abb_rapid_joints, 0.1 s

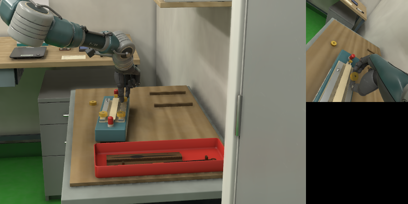R joints 59 56 -84 94 99 -45 -51, 494 -151 85, 0 -1 -100, 24 97 -1, 33, tips 15 23 124, 24 71 125, 6 71 125, -10 40 66, -21 39 60. Torso joints 792. Base. Camera 415 -1785 623, 10 94 -32, 99 -11 0
MoveAbsJ [59.0,55.6,-83.7,94.4,99.2,-44.9,-50.8], vmax, fine, tool0;
g_MoveTo 33.4;
Set_thumb [14.6,22.9,123.9];
Set_index [24.0,71.2,124.9];
Set_middle [5.9,71.3,125.0];
Set_ring [-10.2,40.2,65.8];
Set_little [-21.1,39.4,59.5];
Set_torso [792.4];
Set_base [0.0,0.0,0.0];

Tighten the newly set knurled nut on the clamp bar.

MoveAbsJ [60.3,49.0,-81.4,83.9,109.5,-62.7,-80.1], vmax, fine, tool0;
g_MoveTo 33.6;
Set_thumb [14.7,22.7,123.9];
Set_index [24.0,70.5,124.9];
Set_middle [5.8,70.6,124.9];
Set_ring [-10.2,40.2,65.3];
Set_little [-20.8,39.5,59.7];
Set_base [0.0,0.1,0.0];
